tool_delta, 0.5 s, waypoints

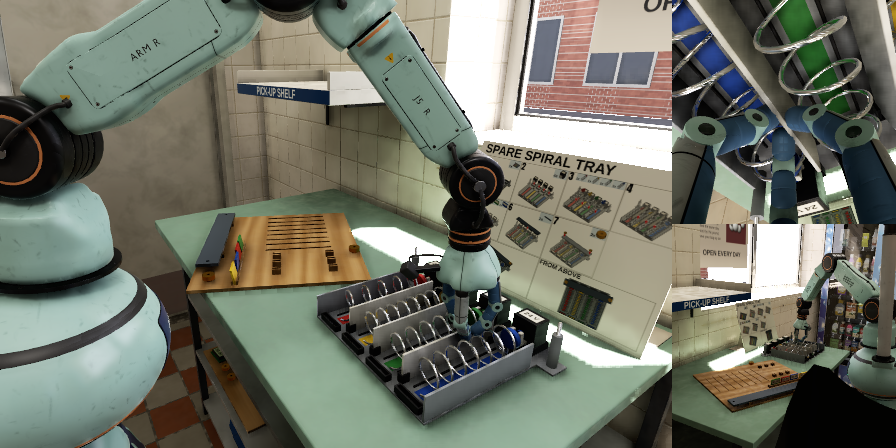R 209 394 573, 10 100 2, 48 -7 88, 6, tips 0 -12 147, 8 5 147, -11 6 147. Base. Camera 451, 0 35 94, 100 0 0

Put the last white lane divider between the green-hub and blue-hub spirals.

R500500499499500499513t500493499i504503500m497502500 B500500500
